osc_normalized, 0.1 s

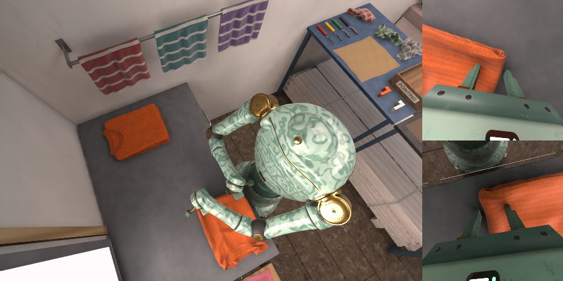R 315 1 804, 0 10 -99, -1 99 10, 52. L 491 -10 803, 0 11 -99, 0 -99 -11, 52. Base. Camera 506 81 1996, -18 -32 -93, -89 46 1

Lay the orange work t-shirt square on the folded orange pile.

[0.003, 0.000, -0.003, 0.000, 0.000, 0.000, 0.05, 0.003, -0.001, -0.003, 0.000, 0.000, 0.000, 0.05, 0.000, 0.000, 0.000]
